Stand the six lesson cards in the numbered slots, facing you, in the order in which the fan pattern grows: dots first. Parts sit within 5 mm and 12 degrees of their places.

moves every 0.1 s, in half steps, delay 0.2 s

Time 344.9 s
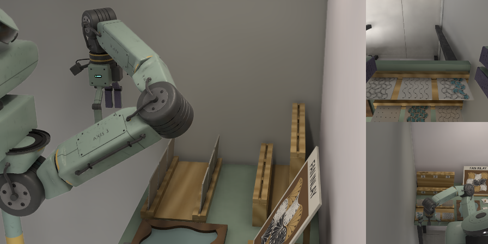C521 R442636622500600500517500599120e484606548

hold
R503502494500504500500
R511504486502508502500
R521506473504516503500
R533510459506526503500
R541512446507534505500
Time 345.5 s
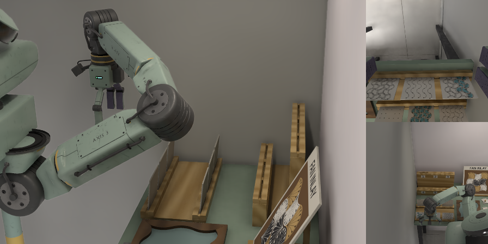C521 R444637619499600502523499597120e484608543

R544512442507536507500
R544512442507536505500
R544512442507536505500
R542512442507536505500e467522405
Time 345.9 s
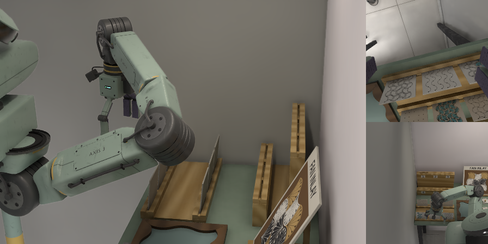C521 R453639607496600508548495588120e483615524

R540512442507536505500e450506400
R535508437505536505500e448510408
R531504436505536505500e447516414
R529504436507536505500e430506411
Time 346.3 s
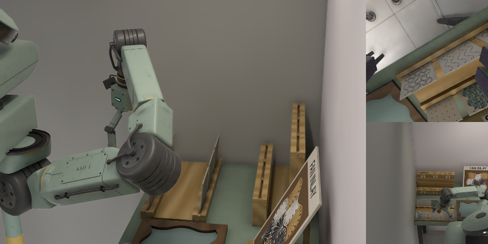C521 R461642594495599515570493571120e474619503

R525502433507536505500e427508417
R523502433507536505500e435522428
R523502433507536505500e441532439
R523502433505534505500e427516441
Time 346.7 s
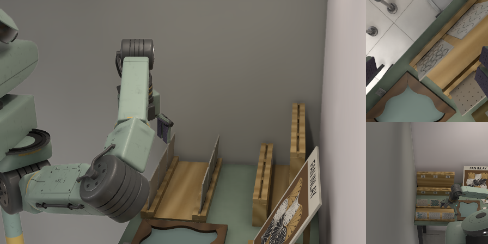C521 R467642580496597522587492549120e460623486

R523500433505534507500e412500443
R524500431507536507500e415506449
R523502433507536505500
R526502431507536505500
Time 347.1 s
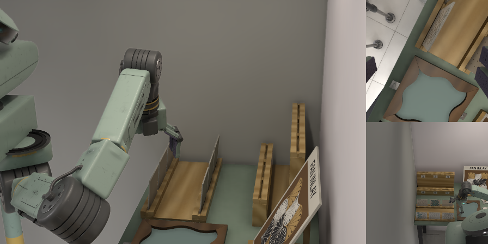C521 R472642565498596528597495525120e443626474

R523502433507536505500
R524500431505536505500
R524502431505536505500
R525502433507536505500
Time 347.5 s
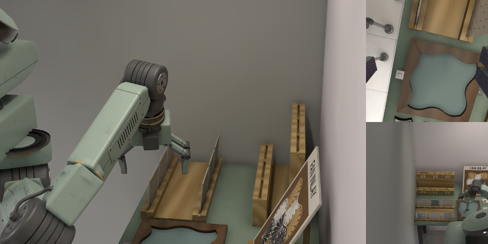C521 R477643550502594534600498498120e430632467

R523502433507536505500e431494486
R524500431505536505500e425480489
R523500433505536505500e440486494
R522502439505532505500
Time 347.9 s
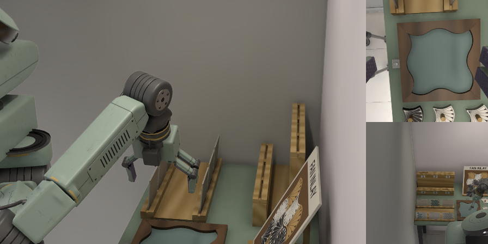C521 R482643536508592537596503471120e417632464

R519502448505528505500
R512500464504520503500
R508498475502514500500
R506500489
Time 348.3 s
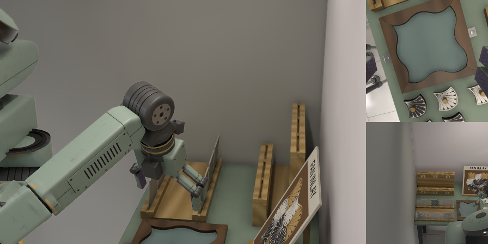C521 R486643524513591539587508452120e410633463

R503500496500502500500
hold
hold
B500500501
B503501510
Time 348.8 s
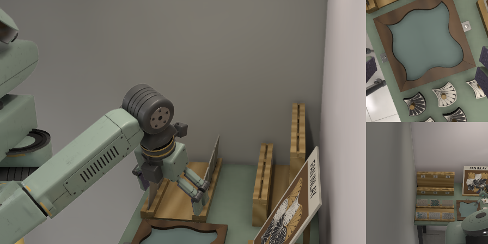C521 R487643523514591539586509450120e409633463

B507502525
B511503542
B514504554
B517504562
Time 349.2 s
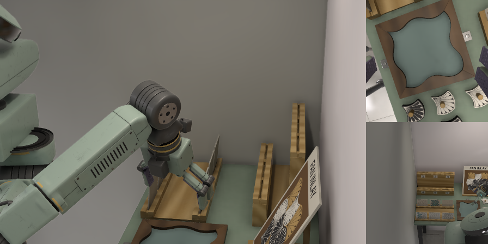C521 R492643533511591540589508456120e418633468

B518505565
B517505565
B515504556
B512503545
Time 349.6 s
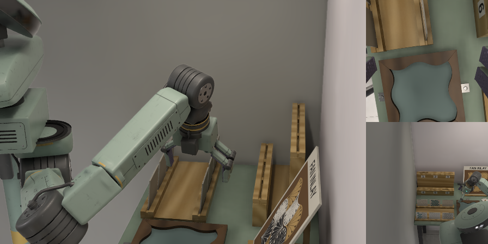C521 R503643562503591541596509474120e442633484

B508502532
B503501515
hold
hold
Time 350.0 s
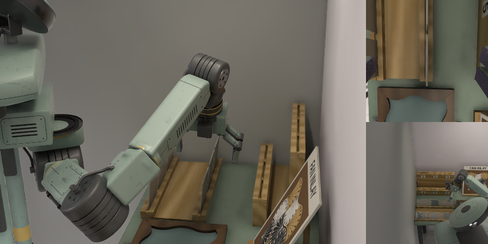C521 R506643578499591541598509483120e454632494

hold
hold
hold
hold
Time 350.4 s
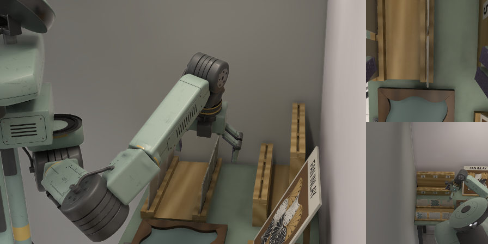C521 R505643577499591541598508483120e453633494

R500518500500500500460
R498538500500500500460
R496556497500500500460
R494564497500500500460
R494562499500502500460
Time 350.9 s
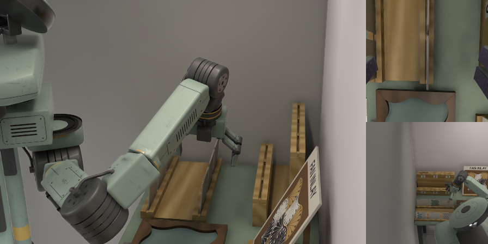C521 R505649577499591541598508483112e452637492

R496554501500502500460
R498536502500500500460
R498522500500500500460
R498510500500500500460
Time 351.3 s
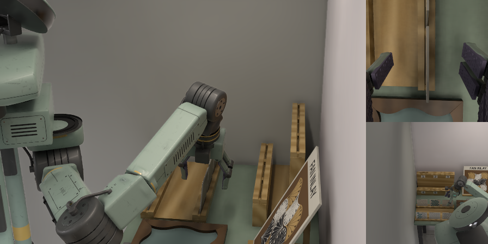C521 R504661577499591542598509482077e450645491

R500502500500500500461
hold
hold
hold
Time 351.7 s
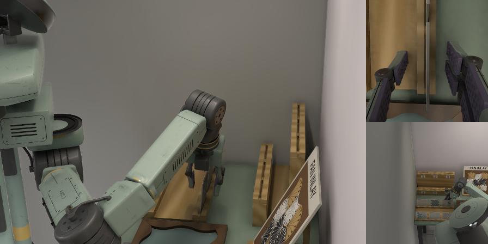C521 R504663577499591542598509482040e449645491

hold
R500500500500500500476
hold
hold
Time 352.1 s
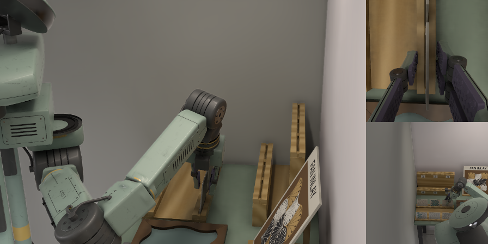C521 R504663577499591542598509482023e449645491

hold
hold
hold
R500498500
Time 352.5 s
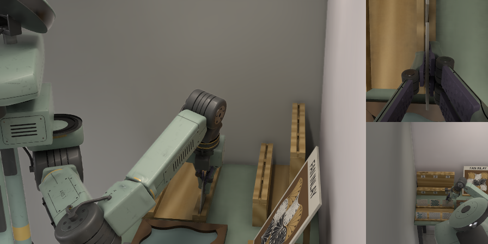C521 R504663577499591542598509482002e449645491

R500484500
R502464500
R506436499
R510412500
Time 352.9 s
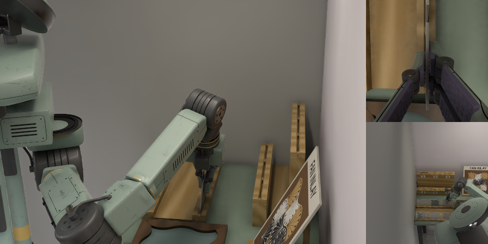C521 R504661577499591542598509482002e450643491

R512398502
R517396509
R533406524498500498500
R548418540
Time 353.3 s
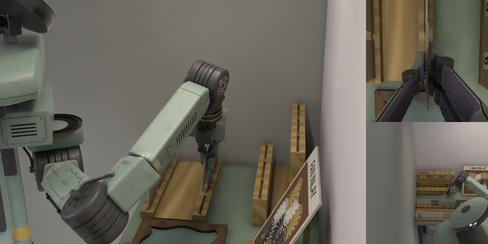C521 R506641577500591542598509482002e455630495

R563438557500500498500e558438556
R572456567501500496500
R576468569
R577472572499502494500
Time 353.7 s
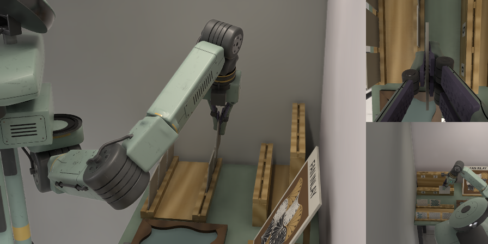C521 R517625586500591541598508483002e468617507

R579474574
R577474574501500494500
R581472574501500494500
R579474572499502494500
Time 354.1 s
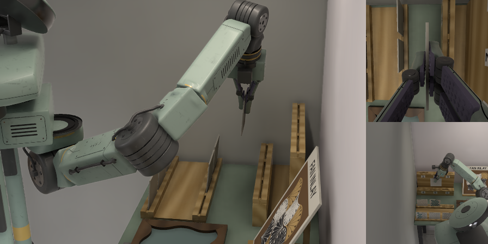C521 R534619602502591540598505483002e481610524

R582476568499502494500
R583484561
R579498539501500494500
R570512518499500492500
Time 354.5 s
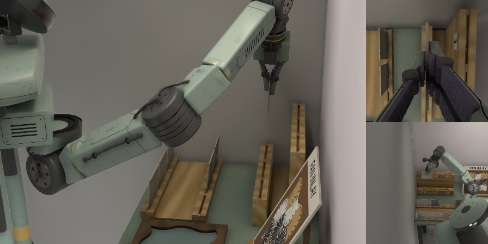C521 R550613617504591540599503483002e490605545

R552514503499502494500
R533512497
hold
R504504499
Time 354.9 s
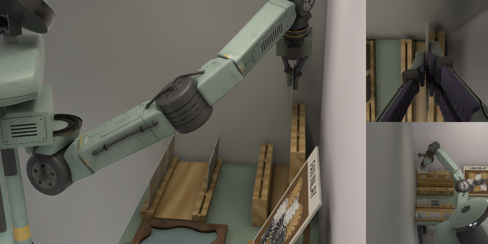C521 R563614620507591540599500483002e494606555

hold
hold
hold
hold
R502504498
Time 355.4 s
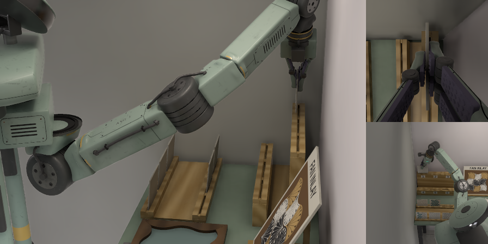C521 R564615620508591540598499483002e494606554

R506506499
R506508499
R504510501
R502512498
R502512498
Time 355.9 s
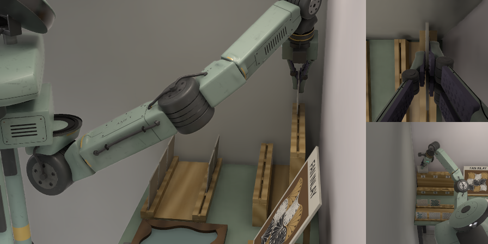C521 R565616620508591540598499483002e495607554

R500510500
R500510500
R500510500
R500510500
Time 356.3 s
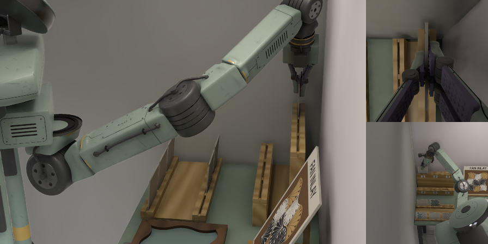C521 R565619620508591540598499482002e495608553

hold
hold
R500502500500500500518
hold
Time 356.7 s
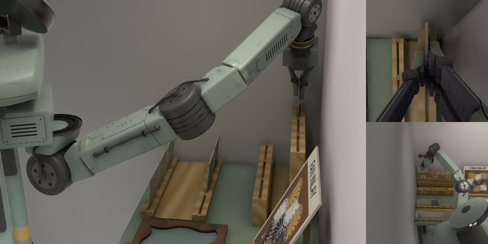C521 R565620620508591540598499483002e495608552

hold
hold
R500500500
hold
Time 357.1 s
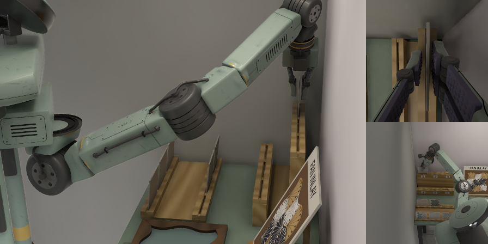C521 R565620620508591540598499483021e495609552

R500498500
R500484498
R499468494502500498500
R496446487503500496500
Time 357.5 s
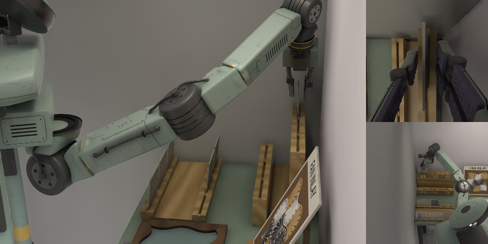C521 R566620620508591540598499483024e495608553

R493432483503500496500
R469442489
R442468494502500498500
R419492497
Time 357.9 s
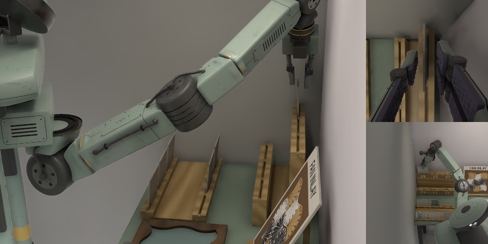C521 R564608617510590542598497483024e492603554

R403512496500500502500e477520417
R397532495e481534418
R402546492499500504500
R405554488501500506500
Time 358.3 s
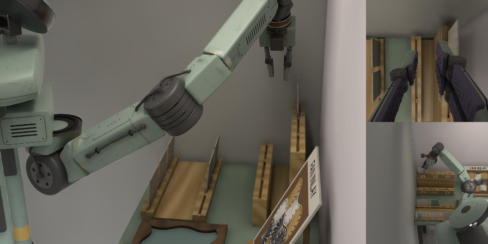C521 R546607617511590542598497482024e487606537

R405558488501498508500
R407560488501498508500
R409560489499500508500
R407560486499500508500
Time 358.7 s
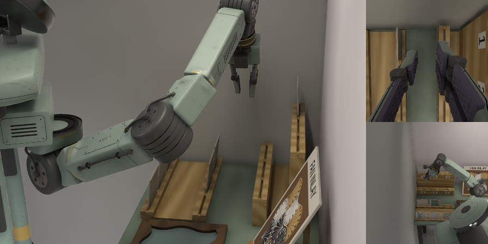C521 R526619614508590542598499482024e481613522

R407560486
R407560488501498506500
R409560489499498508500
R409560489499500508500
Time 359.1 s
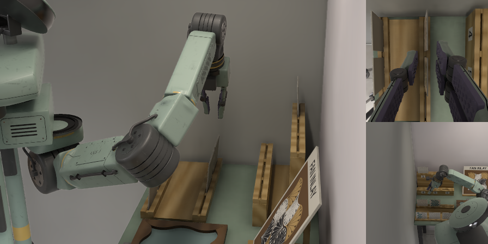C521 R506631612505591542598502482024e474619511

R411558489499500506500
R423548489501498506500e461514467
R435540491e462508471
R456528495499500504500
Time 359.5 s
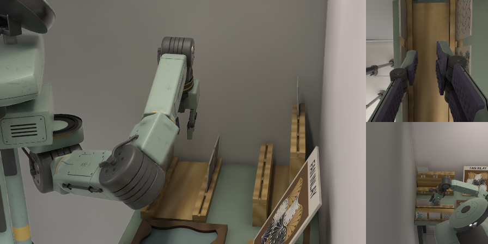C521 R487644609502591541598506482024e466624503

R474518498
R488508498
R496502499
hold
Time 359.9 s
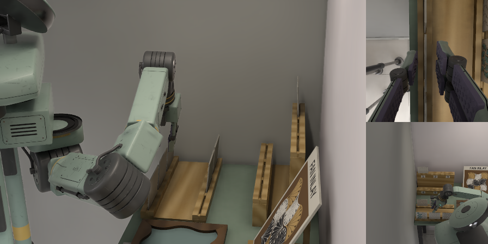C521 R479649608500591541598508482024e462626500

hold
R500512500
R498526500
R496540501
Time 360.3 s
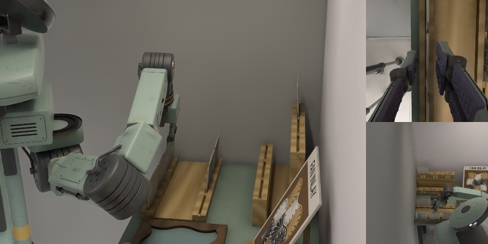C521 R479650608500591541598508483024e463626500

R494548501
R496548499
R498538500
R498524500
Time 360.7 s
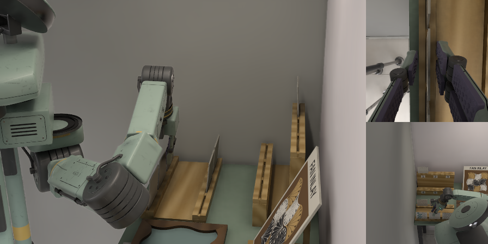C521 R478659608500591541598508483024e462631499

R498514500
R498506500
hold
hold
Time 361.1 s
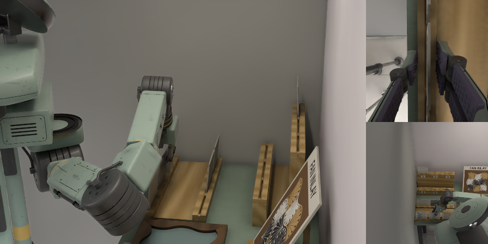C521 R477663608500591541598508483024e461632498

R500500500500500500476
hold
hold
hold
hold
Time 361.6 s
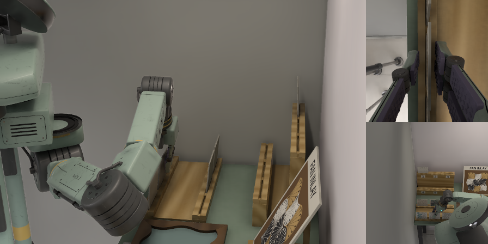C521 R477663608500591541598508482013e461632498

hold
hold
hold
R500496500
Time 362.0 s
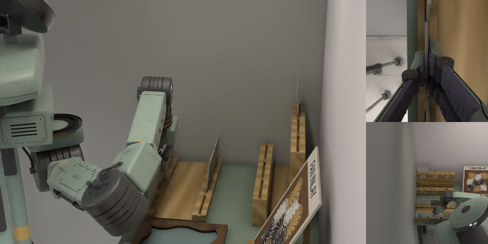C521 R477663608500591541598508483002e461632498

R502482500
R504462501
R506432499
R511406498
R517394497
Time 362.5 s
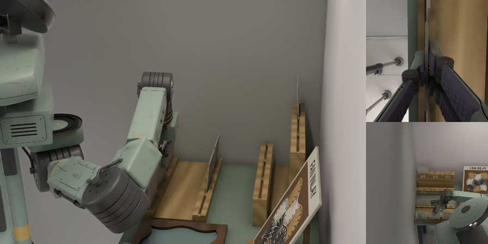C521 R478657608500591541598508482002e462629499

R525392496
R548406492
R573420488500500498500
R594444485
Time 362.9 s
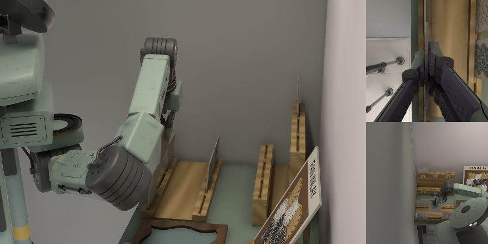C521 R482635607500591541598508483002e465619504

R604462483499500496500
R609472482
R610474482499500494500
R613474480499500494500
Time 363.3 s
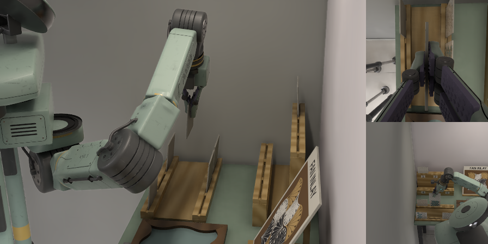C521 R502623604500591541598507483002e471616510

R613474480499502494500
R613474480499502494500
R613474480
R610478482499500496500
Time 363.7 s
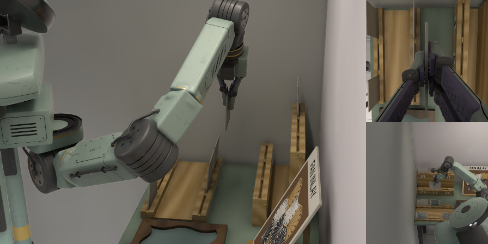C521 R526617600503591541598505483002e479613519

R610484482497502493500
R596498484497502493500
R582508485499502494500
R557514489499500494500
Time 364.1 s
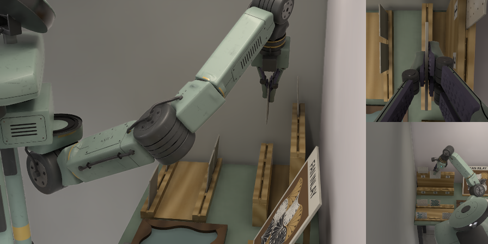C521 R549613596505591540599502483002e486610531

R536514494
R517508497
hold
hold
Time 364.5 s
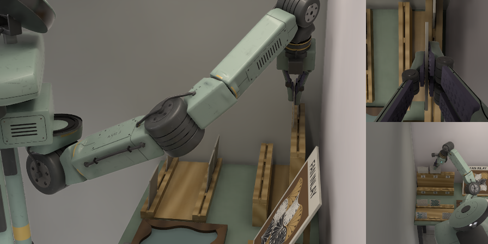C521 R559615594507591540599499483002e489611535

hold
R502502500
R506504499
R508508499
R508510499
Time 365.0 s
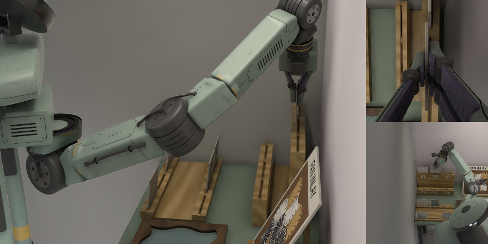C521 R560615594508591540599499483002e489611535

R504510501
R502510500
R500510500
R500512498
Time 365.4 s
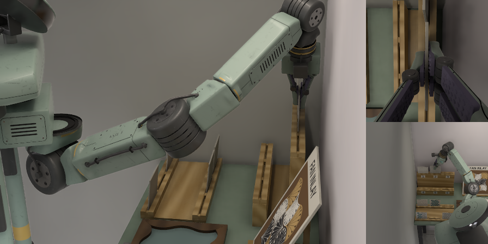C521 R561617594508591540599499483002e490612535

R500512500
R500510500
R500508500
hold
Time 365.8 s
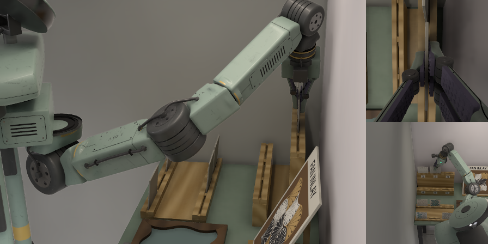C521 R561620594508591540599499483002e490613534

hold
R500502500500500500518
hold
hold
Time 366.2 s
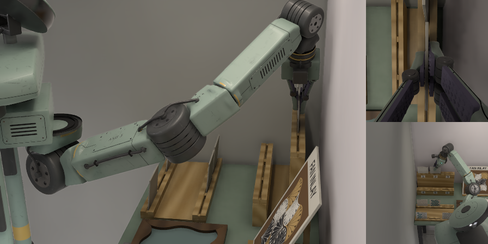C521 R561620594508591540599499483003e490613534

R500500500
hold
hold
R500492498
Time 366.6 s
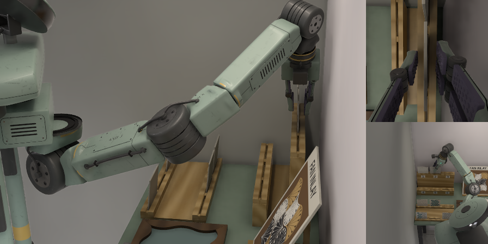C521 R561620594508591540599499483024e490614534

R499476494
R498456489502500498500
R496436485505500497500
R480434485503502496500
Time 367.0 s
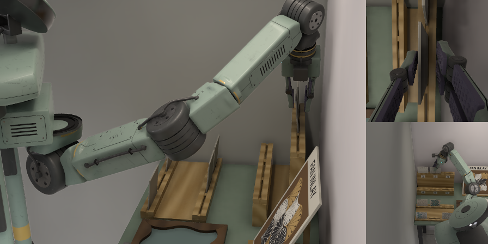C521 R561616593508591540599499483024e489611535

R451454492
R425484502500500498500
R410512515502500500500
R411536534501500504500
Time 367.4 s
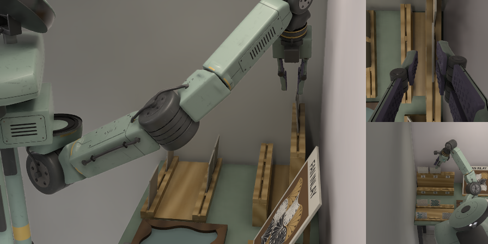C521 R551606591511590541598496482024e484607530

R424560552501498506500e483526459
R441572561501498508500
R448578566501500508500
R448580568501500508500
